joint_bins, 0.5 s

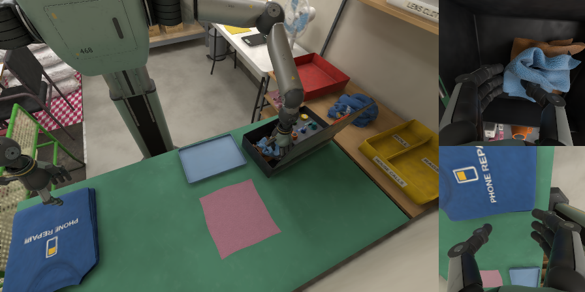R joints 92 62 -109 124 -75 -9 -29, 404 -293 178, 0 0 -100, -100 0 0, 70, tips 0 -45 145, 23 42 147, 0 43 147, -23 43 147. L joints 81 69 -120 77 -48 3 110, 462 567 49, 6 1 -100, -98 -16 -7, 30, tips 0 25 145, 23 -23 146, 0 -23 147, -23 -23 146. Torso joints 835. Base. Camera 863 120 820, -55 21 -81, 36 93 0

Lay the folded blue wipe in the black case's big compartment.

128 128 128 128 128 128 128 142 128 128 128 128 128 128 128 128 128 128 128 128 127 133 129 135 136 120 128 61 128 128 128 128 128 128 128 128 128 128 128 128 128 128 128 128
